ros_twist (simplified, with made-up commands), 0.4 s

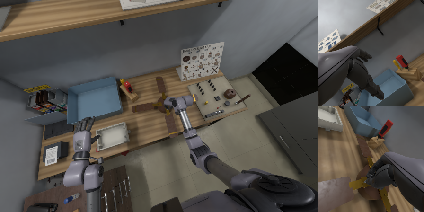R 517 -190 114, -2 3 -100, 76 64 0, 0, tips 14 38 124, 21 52 125, 5 54 125, -12 43 56, -28 40 51. L 448 280 328, 70 -12 -71, -70 12 -71, 96, tips 15 12 123, 26 -105 124, 5 -106 125, -16 -106 122, -40 -102 103. Base. Head -18 66. Camera 217 -18 915, 39 -13 -91, -31 -95 0

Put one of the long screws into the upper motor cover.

right_twist: {linear: {x: -0.002, y: 0.001, z: -0.008}, angular: {x: 0.00, y: 0.00, z: 0.00}}
right_gripper: {position: 0.000}
right_thumb: {thumb_x: 0.000, thumb_y: 0.000, thumb_z: 0.000}
right_index: {index_x: 0.000, index_y: 0.000, index_z: 0.000}
right_middle: {middle_x: 0.000, middle_y: 0.000, middle_z: 0.000}
right_ring: {ring_x: 0.000, ring_y: 0.000, ring_z: 0.000}
right_little: {little_x: 0.000, little_y: 0.000, little_z: 0.000}
left_twist: {linear: {x: 0.000, y: 0.000, z: 0.000}, angular: {x: 0.00, y: 0.00, z: 0.00}}
left_gripper: {position: 0.096}
left_thumb: {thumb_x: 0.000, thumb_y: 0.000, thumb_z: 0.000}
left_index: {index_x: 0.000, index_y: 0.000, index_z: 0.000}
left_middle: {middle_x: 0.000, middle_y: 0.000, middle_z: 0.000}
left_ring: {ring_x: 0.000, ring_y: 0.000, ring_z: 0.000}
left_little: {little_x: 0.000, little_y: 0.000, little_z: 0.000}
cmd_vel: {linear: {x: 0.000, y: 0.000}, angular: {z: 0.000}}
head: {pan: 0.00, tilt: 0.00}
